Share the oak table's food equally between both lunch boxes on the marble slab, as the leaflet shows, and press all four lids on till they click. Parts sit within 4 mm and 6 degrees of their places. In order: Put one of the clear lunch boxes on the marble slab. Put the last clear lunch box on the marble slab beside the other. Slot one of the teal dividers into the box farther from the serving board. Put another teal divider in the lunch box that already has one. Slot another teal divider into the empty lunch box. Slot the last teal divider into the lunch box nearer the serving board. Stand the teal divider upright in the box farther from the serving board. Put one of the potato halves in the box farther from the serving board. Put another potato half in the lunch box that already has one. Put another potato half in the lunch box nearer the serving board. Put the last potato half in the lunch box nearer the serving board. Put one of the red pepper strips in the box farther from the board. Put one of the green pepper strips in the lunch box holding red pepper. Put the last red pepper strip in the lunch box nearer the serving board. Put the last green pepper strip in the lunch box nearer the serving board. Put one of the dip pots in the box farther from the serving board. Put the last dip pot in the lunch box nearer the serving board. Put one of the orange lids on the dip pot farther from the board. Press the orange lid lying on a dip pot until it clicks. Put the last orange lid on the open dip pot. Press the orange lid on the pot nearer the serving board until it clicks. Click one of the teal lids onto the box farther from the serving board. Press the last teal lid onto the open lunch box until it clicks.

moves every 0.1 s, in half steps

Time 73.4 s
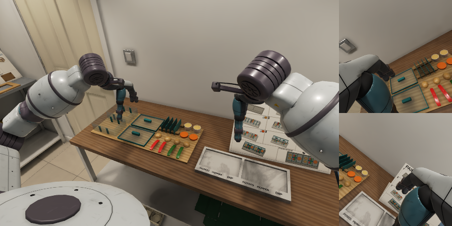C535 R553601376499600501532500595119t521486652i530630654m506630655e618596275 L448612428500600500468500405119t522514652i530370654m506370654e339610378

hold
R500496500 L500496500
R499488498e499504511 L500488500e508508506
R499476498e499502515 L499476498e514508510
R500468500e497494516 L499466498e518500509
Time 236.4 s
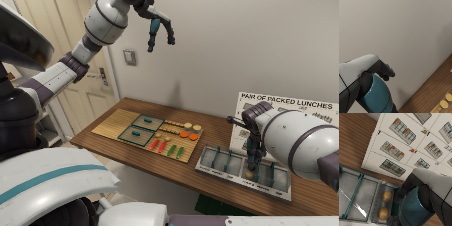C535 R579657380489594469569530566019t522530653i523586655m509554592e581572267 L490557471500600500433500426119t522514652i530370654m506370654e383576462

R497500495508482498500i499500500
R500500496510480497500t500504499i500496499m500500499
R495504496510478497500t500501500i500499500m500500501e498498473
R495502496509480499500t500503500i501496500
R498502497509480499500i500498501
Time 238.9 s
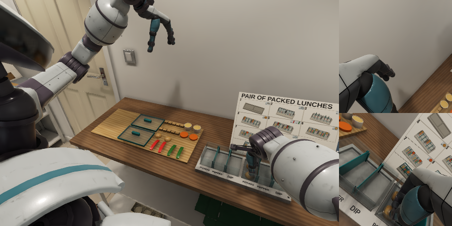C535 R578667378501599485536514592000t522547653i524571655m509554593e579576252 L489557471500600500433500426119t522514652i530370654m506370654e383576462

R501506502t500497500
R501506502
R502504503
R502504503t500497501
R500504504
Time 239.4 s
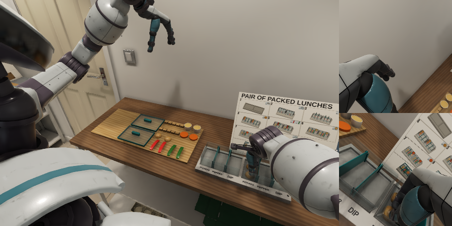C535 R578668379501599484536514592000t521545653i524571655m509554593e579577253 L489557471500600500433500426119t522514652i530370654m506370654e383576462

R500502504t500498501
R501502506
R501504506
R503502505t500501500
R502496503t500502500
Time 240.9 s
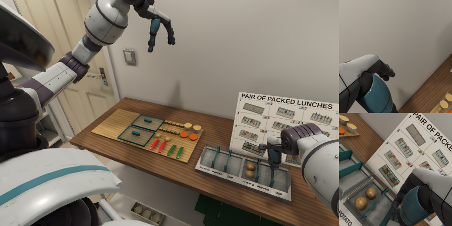C535 R597655374508600495522504597000t522546653i524571655m509554593e577573242 L490557470500600500433500426119t522514652i530370654m506370654e383576462

R551498481510488497500e492494472
R531500489
hold
hold
hold
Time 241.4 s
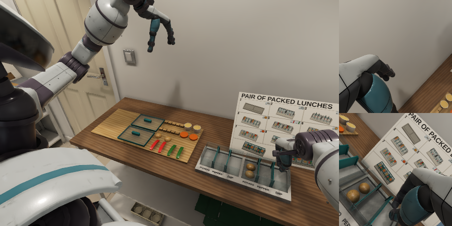C535 R603655372509600498519500598000t522546653i524571655m509554593e576572238 L489557471500600500433500426119t522514652i530370654m506370654e383576462

R478480513500494500500
R455464527501488502500t500497500i500502500
R430470542501482502500t499494500i499506500
R413490552499478503500t500491500i499509500
R405500559499476503500t500489500i499511500e513498553
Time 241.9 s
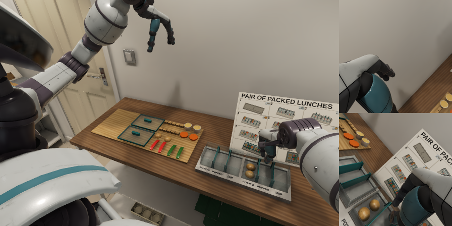C535 R586649382508600500504500600006t521540653i523577655m509554593e578572243 L489557471500600500433500426119t522514652i530370654m506370654e383576462

R403500560499474503500t500488500i498511500e513496560
R405500559499474503500i499509500e511500561
R404500558499474503500i499505500e510504564
R404500558499476503500e509504569
R404502558499476503500e507504570
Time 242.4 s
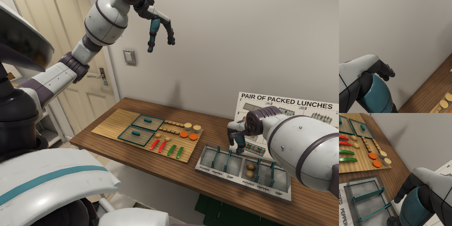C535 R561650398506600500481501598021t521529653i522587655m509554593e581572260 L489557471500600500433500426119t522514652i530370654m506370654e383576462

R403498560502476503500e504504572
R402502559500474504500e502506578
R404500558499474503500e500506582
R405500559499474503500e496506586
R405498559499476503500e491506587
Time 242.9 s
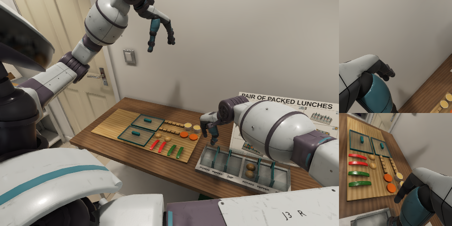C535 R535649413504600501459501591021t521529653i522587655m509554593e581573281 L490557471500600500433500426119t522514652i530370654m506370654e383576462

R404500558499476503500e488506589
R404502558499476503500e485508591
R403500560499476503500e481510593
R403498560499474503500e475512594
R404502558499474503500e470514595
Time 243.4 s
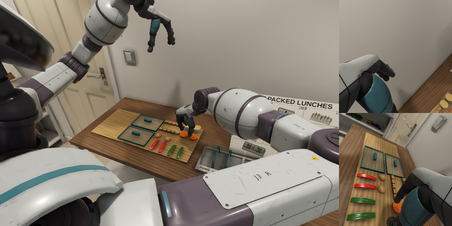C535 R509650429502600500439501579021t521529653i522587655m509554593e576575306 L490557471500600500433500426119t522514652i530370654m506370654e383576462

R407506558501476502500e465516593
R407518556499478503500e461524591
R422532549499480503500e463530578
R442552535501484502500e468538559
R467562520e477540532
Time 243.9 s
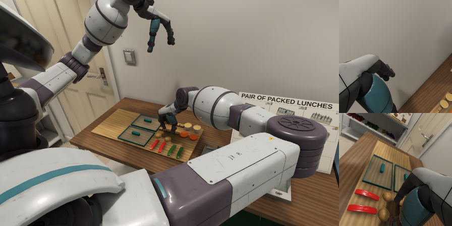C535 R489658441500600499426501567021t521529653i522587655m509554593e566582328 L489558471500600500433500426119t522514652i530370654m506370654e383576462

R486558508502496499500e486534515
R497538502e493522504
R499516498e500510500
Re501498497
hold
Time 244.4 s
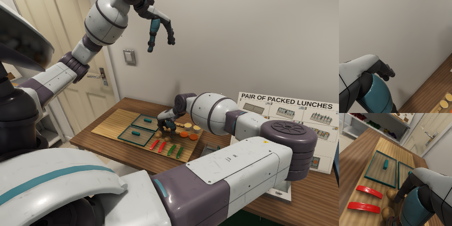C535 R488665441501600500425501566021t521529653i522587655m509554593e564586330 L490557471500600500433500426119t522514652i530370654m506370654e383576462

hold
R500516500
R500528500499498503500
R500534500
R503532501500498500500t500502500i500497500
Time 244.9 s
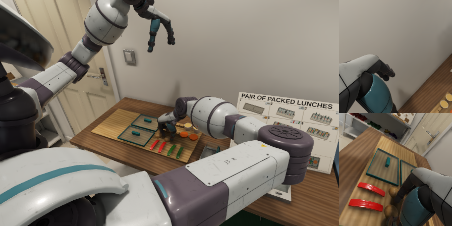C535 R488670441499600500425500566021t521529653i522587655m509554593e564590330 L490557471500600500433500426119t522514652i530370654m506370654e383576462

R501520502t501505500i501494500
hold
Rt500504500i501494500
Rt500503500
Rt500502500i500496499
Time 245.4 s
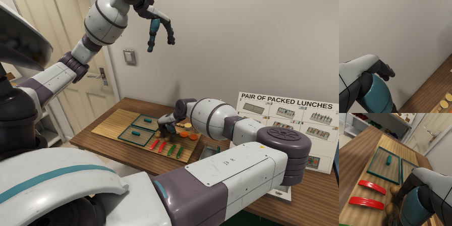C535 R488672442500600500424500565014t521533653i523582655m509554593e563591330 L489557471500600500433500426119t522514652i530370654m506370654e383576462

Rt501505499i501494498m500500497
Rm500499496
R502500499500504500500t501507499i501493499
R513500499500524500500t500506499m500500496e511480491
R528500497500542500500m500500496e518470480
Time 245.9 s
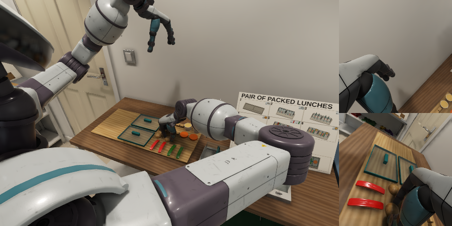C535 R490672442500600500432500574013t521534653i523580655m509554588e564590329 L489557471500600500433500426119t522514652i530370654m506370654e383576462

R554502484500538500500e526476461
R569502471500526500500m500500497e530486445
R580502462500518500500e531492435
R580502462500516500500e530494433
R573502466500526500500e526494438
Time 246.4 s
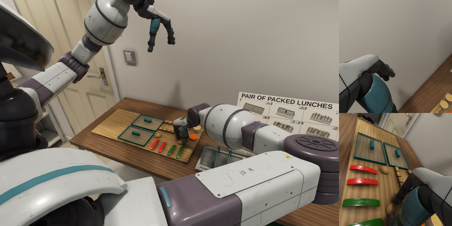C535 R509672434500600500451500587013t521534653i523580655m509554584e571586316 L490557471500600500433500426119t522514652i530370654m506370654e383576462

R559502469500538500500
R546502475499548498500
R532502479499554498500
R517502474499556498500
R504502465499554498500
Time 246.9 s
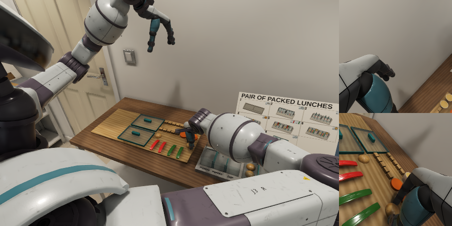C535 R518672426499600499495501600013t521534653i523580655m509554584e575589303 L489557471500600500433500426119t522514652i530370654m506370654e383576462

R488502449501550497500
R473502435501546497500t502506499e499534468
R463502427499542498500e499530475
R464502428499540498500e496530481
R466504436499536498500e496530489
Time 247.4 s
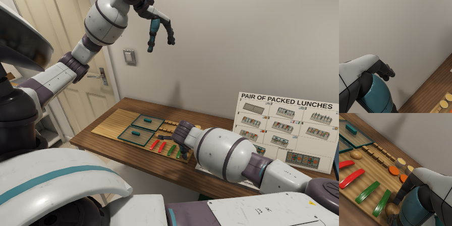C535 R511672409499600501534499594012t522534653i523580655m509554584e575598295 L489557471500600500433500426119t522514652i530370654m506370654e383576462

R472502449501530497500t501504499i500496499
R481506465512518493500t500502500i500499500
R490508480526506485500t500499500i500501500
R492512486534500482500
R493512488534500482500i500498500e491542466
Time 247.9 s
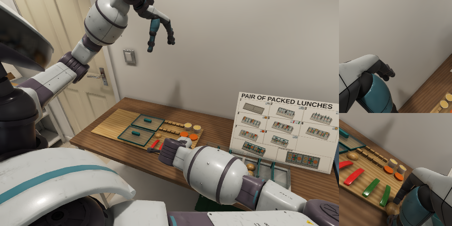C535 R508672403509598520543478587015t522532653i523583656m509554584e573607288 L489557471500600500433500426119t522514652i530370654m506370654e383576462

R496510493522500489500i500498500
R499504498509498495500t500499500i500500499
Rt500495500i500503499
hold
Rt500495500i499503500
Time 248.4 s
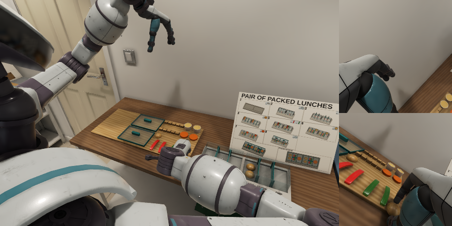C535 R508673403512596527542471586019t521531653i523586655m509554584e573610285 L489557471500600500433500426119t522514652i530370654m506370654e383576462

Rt500501500i500498500m500500509
Rt500504500i500495500
Ri501494500
Rt500504500i501494500
Rt500501500i501496499
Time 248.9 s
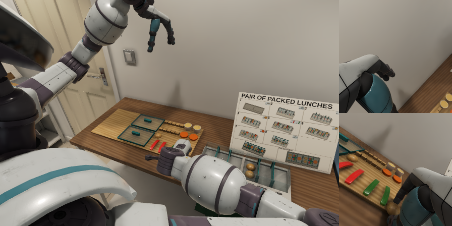C535 R508673403512596527542471586015t522532653i523583656m509554593e573610285 L489557471500600500433500426119t522514652i530370654m506370654e383576462

Rt500505499i501493498m500500497
Rt500509498i501490497m500499496
Rt501509498
Rt501510498i501490498m500500496
Rm500500496
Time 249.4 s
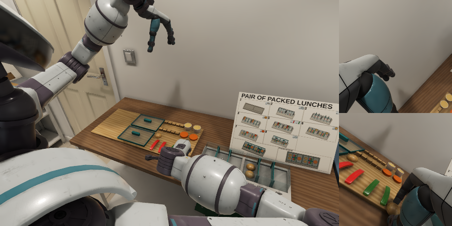C535 R507673403512596526542471586014t521533653i523582655m509554588e573610285 L489557471500600500433500426119t522514652i530370654m506370654e383576462

Rm500500496
Rm500500496
hold
R500498500m500500496
R500472500
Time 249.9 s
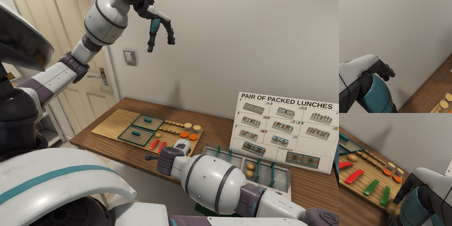C535 R507672403512596526542471586014t521533653i523581655m509554582e573610285 L490557471500600500433500426119t522514652i530370654m506370654e383576462

R503442501m500501497
R513418502499498498500e518450499
R526414505499494498500e522434489
R549424508498488497500m500501498e523428465
R572442511498482497500e522430443
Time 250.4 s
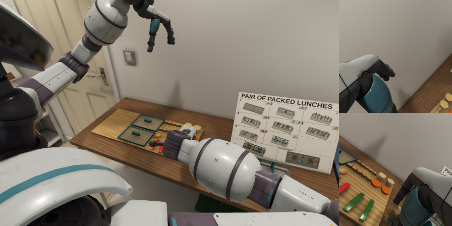C535 R515653404513596526536471589015t521533653i523581655m509555579e577597282 L489557471500600500433500426119t522514652i530370654m506370654e383576462

R588466510498478497500e519436430
R597488510498478497500e512448430
R597504510498478497500e506462436
R588514510498480497500e502472452
R560536506499486498500e500494472
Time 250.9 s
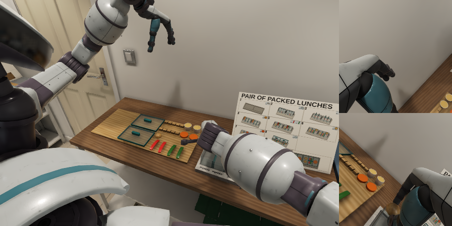C535 R538652407512596526518472594015t521533653i523581655m509556578e580585267 L490557471500600500433500426119t522514652i530370654m506370654e383576462

R534544506502492499500e497510488
R513534502e498514497
Re499506498
R499502498500500500500
hold
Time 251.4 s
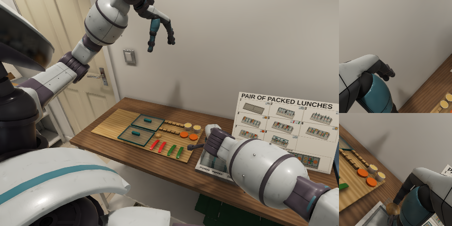C535 R541657407511596527515471595015t521533653i523581655m509556578e580586265 L489557471500600500433500426119t522514652i530370654m506370654e383576462

R500504500
R500516500
R500528500
R500534500
R500534500
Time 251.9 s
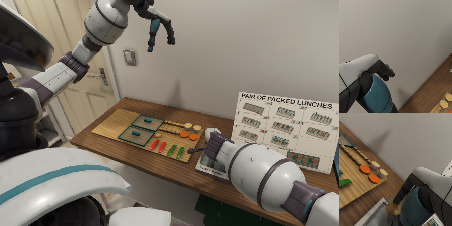C535 R541663407511596527515472595015t521533653i523581655m509556578e579589265 L490557471500600500433500426119t522514652i530370654m506370654e383576462

R500534500
R498530501t502508498i501493498
R498518501t500503500i500498500
Rt500499500i500501500
hold
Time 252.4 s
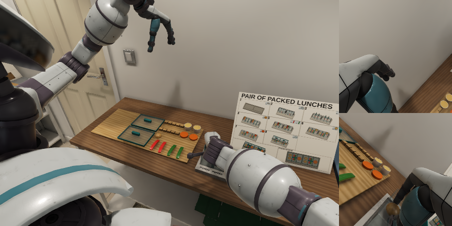C535 R541668407511596527515471595017t521532653i523583655m509556578e578593266 L490557471500600500433500426119t522514652i530370654m506370654e383576462

Rt500499500
Rt500499500i500501500
Rt500498500i500502500
hold
Rt500501500i500500499
Rt500502500i500499500
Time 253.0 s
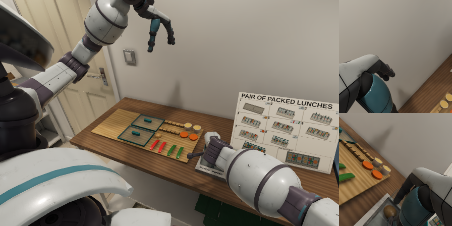C535 R541668407511596527515471595019t521530653i523583655m509556578e578593266 L490557471500600500433500426119t522514652i530370654m506370654e383576462

Rt500503500i500498500m500499515
Rt500506500i500496501
Rt500506500i500496500
Rt500503499m499501503
R500498500t501506498i501493498m500500498
